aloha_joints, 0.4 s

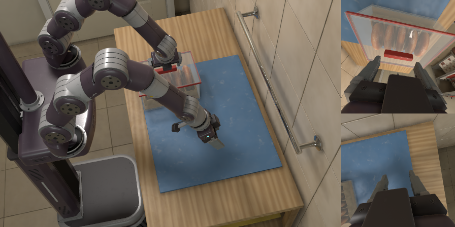R joints 8 31 10 103 18 11 -26, 551 -246 190, 42 0 -91, 1 -100 0, 60. L joints -24 38 0 107 -30 50 -41, 433 119 183, -1 42 -91, -100 -4 -1, 94. Torso joints 738. Base. Camera 365 -935 1392, 3 56 -83, 98 -17 -8
[-0.413, 0.671, 0.000, 1.864, -0.523, 0.870, -0.723, 1.00, 0.143, 0.547, 0.171, 1.801, 0.316, 0.200, -0.454, 0.63, 0.738, 0.000, 0.000, 0.000]

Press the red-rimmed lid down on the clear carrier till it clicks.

[-0.435, 0.617, -0.035, 1.849, -0.476, 0.968, -0.773, 1.00, 0.143, 0.549, 0.170, 1.800, 0.316, 0.200, -0.453, 0.63, 0.738, 0.000, 0.000, 0.000]
